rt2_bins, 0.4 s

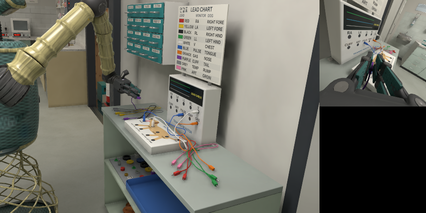R 689 -90 935, 36 -89 -27, -92 -38 2, 11. Base. Camera 55 -1498 1328, 47 84 -29, 88 -47 4

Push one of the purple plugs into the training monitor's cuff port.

0 145 103 124 118 148 203 255 128 128 128
